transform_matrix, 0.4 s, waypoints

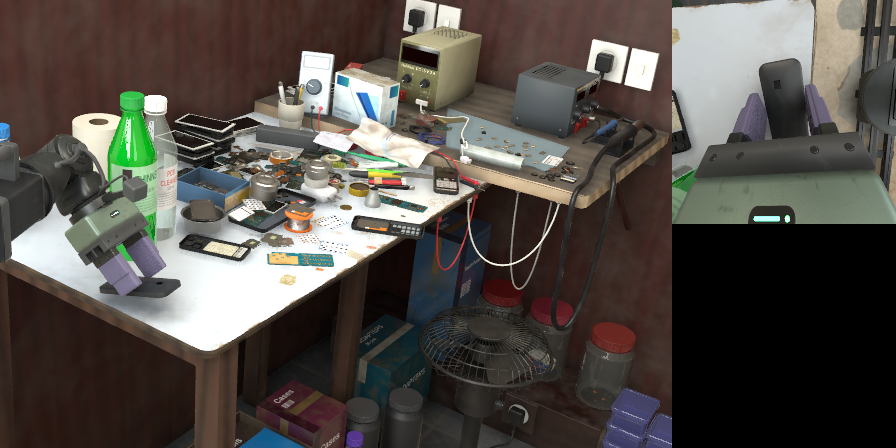R 589 72 47, 12 -69 -72, -98 -18 0, 49. Base. Camera -282 -785 709, 77 48 -42, 56 -82 9
matrix: 0.129 -0.984 0.121 0.589 -0.706 -0.177 -0.686 0.072 0.696 0.003 -0.718 0.047; gripper: 0.049
base: 0.000 0.000 0.000

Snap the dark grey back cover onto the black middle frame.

matrix: 0.125 -0.986 0.113 0.593 -0.731 -0.169 -0.661 0.066 0.671 0.000 -0.742 0.042; gripper: 0.039
